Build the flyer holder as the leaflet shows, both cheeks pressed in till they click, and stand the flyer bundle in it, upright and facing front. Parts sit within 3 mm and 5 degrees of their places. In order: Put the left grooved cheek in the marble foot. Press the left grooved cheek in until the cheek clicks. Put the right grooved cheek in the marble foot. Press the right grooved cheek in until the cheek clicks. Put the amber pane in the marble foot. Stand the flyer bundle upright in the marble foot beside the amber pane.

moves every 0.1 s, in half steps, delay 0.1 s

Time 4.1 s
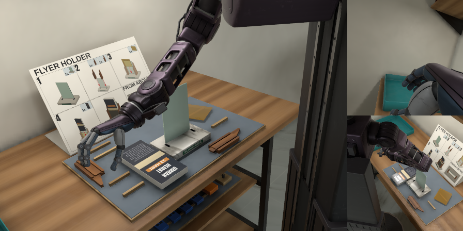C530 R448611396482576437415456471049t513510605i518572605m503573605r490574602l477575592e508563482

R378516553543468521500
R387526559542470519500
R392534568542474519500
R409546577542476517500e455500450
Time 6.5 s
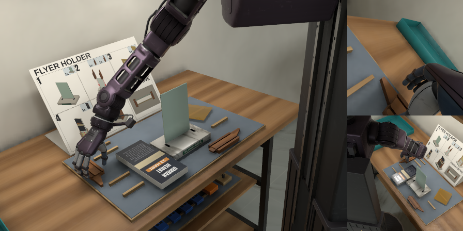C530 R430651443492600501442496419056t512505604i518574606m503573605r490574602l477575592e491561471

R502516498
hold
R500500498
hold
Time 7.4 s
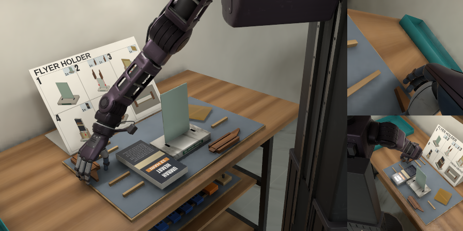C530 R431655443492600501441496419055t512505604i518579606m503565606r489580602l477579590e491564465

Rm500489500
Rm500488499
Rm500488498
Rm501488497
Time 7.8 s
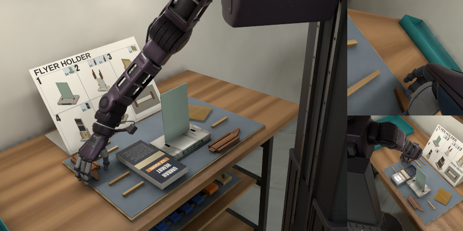C530 R431655443492600501441496419051t512505604i518582606m503555608r489582602l477580590e491564465

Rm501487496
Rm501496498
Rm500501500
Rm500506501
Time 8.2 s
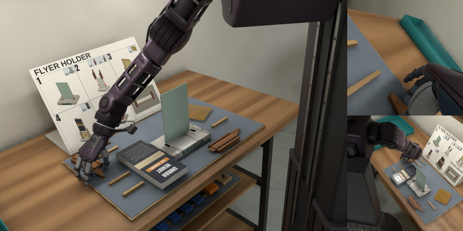C530 R431655443492600501441496419044t512505604i518582606m503541604r489582602l477580590e491564465

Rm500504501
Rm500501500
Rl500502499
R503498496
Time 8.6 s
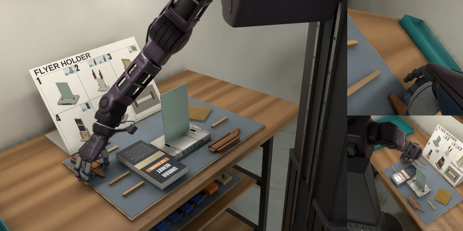C530 R431655443492600501441496419046t512505604i518582606m504546605r489582602l477581590e491564465

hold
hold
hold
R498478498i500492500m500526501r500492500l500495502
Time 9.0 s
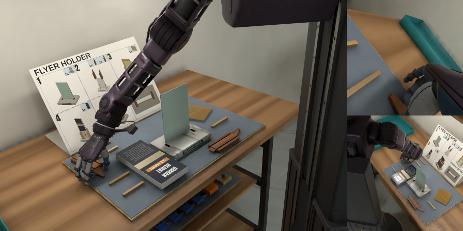C530 R431655442492600501442496419046t512505604i518582606m503546605r489582602l477581589e491564465

R498456498m500525500
R500432500
R504420503500496500500m500509499
R502408514500488500500e489426579
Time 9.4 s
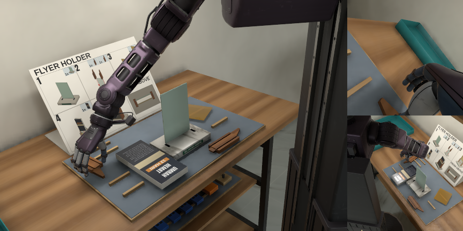C530 R430646443491600501442496419054t512505604i518574606m503570605r490574602l477575592e491559475

R498400528500482500500e493426572
R494398540498480498500e500432563
R492402539498482498500
R494434525500488500500
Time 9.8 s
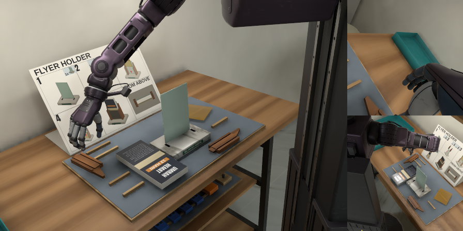C530 R430627449492600500451496413056t512505604i518574606m503574605r490574602l477575592e490544489

R496470510500494500500
hold
hold
hold
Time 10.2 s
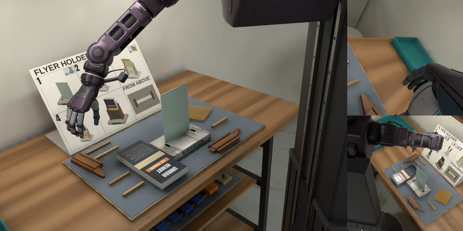C530 R429621451492600500454496411056t512505604i518574606m503574605r490574602l477575592e491540493

hold
R502504498
R502516498e500516500
R501532496e500534500
R501548496e500550498
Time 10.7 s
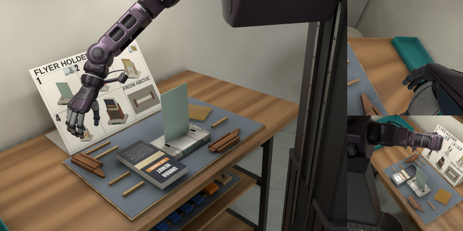C530 R429622451492600500454496411056t512505604i518574606m503574605r490574602l477575592e491541493

R500554498e501554496
R502556498e501554496
R502548498e500548500
R500542498e502546502
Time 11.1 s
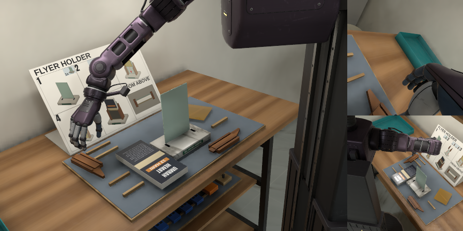C530 R429633451492600500455496411056t512505604i518574606m503574605r490574602l477575592e491551492

R500538498e501542504
R502528498e501534506
hold
R500502498
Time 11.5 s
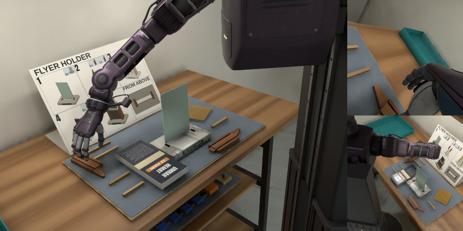C530 R429641451492600500454496411056t512505604i518574606m503574605r490574602l477575592e491559493

hold
hold
hold
R500526498
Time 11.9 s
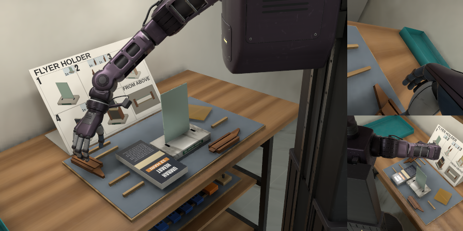C530 R429641451492600500454496411056t512505604i518574606m503574605r490574602l477575592e491560493

R498550500
R498558498
R498550500500500502500
R500538498
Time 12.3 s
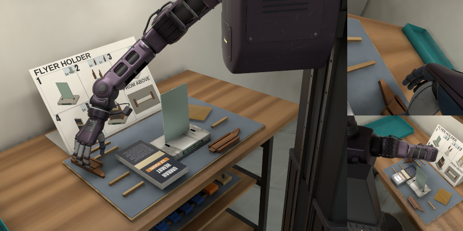C530 R428649451492600500454496411056t512505604i518574606m503574605r490574602l477575592e490566488

R502528498
R502516498500500500500
hold
R500500498
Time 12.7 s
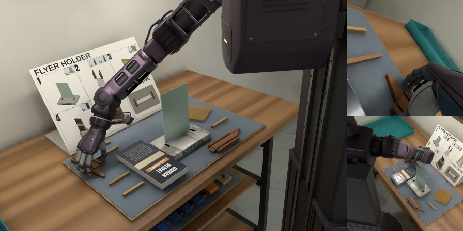C530 R428655451491600499454495411056t512505604i518574606m503574605r490574602l477575592e491570484

hold
hold
Ri500508499m500488500r500508500l499507497
Ri500508500m499492503
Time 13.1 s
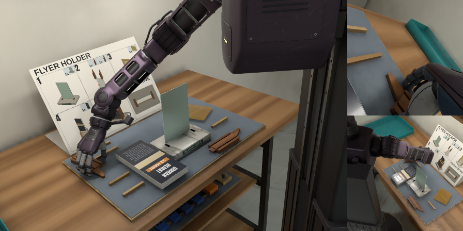C530 R428655451492600499454495411056t512505604i518574606m503573605r489574602l477575592e491570484

Rm499492503
Ri500502500m500491501l500504498
Rm500489500
Rm500488499
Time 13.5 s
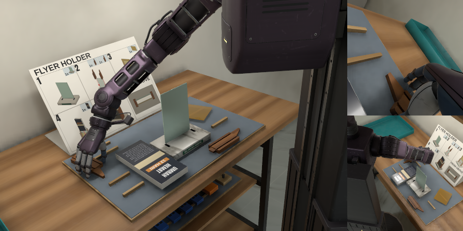C530 R428655451491600499454495411054t512505604i518582605m503561608r489582602l477579590e491570484

Rm500488498
Rm501487496
Rt500502500
Rm501489497
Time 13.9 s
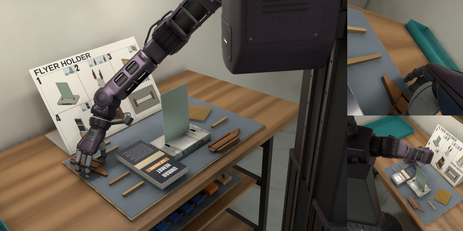C530 R428655451491600499455495411053t512503604i518582605m503556608r489582602l478579590e490571484

Rt501504500
Rm500490497
hold
Rt501503500m500494498l500501500
hold
R499486504m501494498
R495462507t500503501l499502499
R488438512e494454538
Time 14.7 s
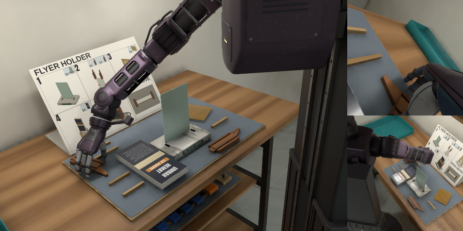C530 R428654451491600499455495411053t513504604i518582605m502556609r489582602l477580590e491570484

R483428516t500501500m500496499l500501500
R479424515l500499500
R475424516t500499500l500499500
R471422520l500501500
